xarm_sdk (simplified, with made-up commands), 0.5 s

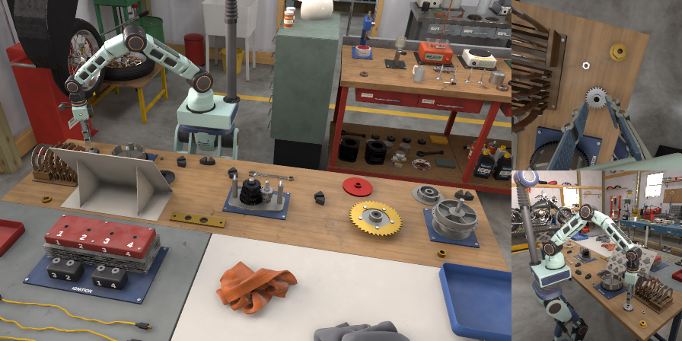R 287 -498 85, 0 0 -100, -89 -46 0, 41. Base. Camera 1823 559 1111, -81 -12 -58, -17 99 3
arm.set_servo_cartesian([287.1, -498.2, 85.1, 180.0, 0.3, -62.9])
arm.set_gripper_position(255)
base.move(0.0, 0.0, 0.0)

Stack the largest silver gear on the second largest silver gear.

arm.set_servo_cartesian([287.0, -494.2, 66.4, 180.0, 0.2, -62.9])
base.move(0.0, 0.2, 0.0)
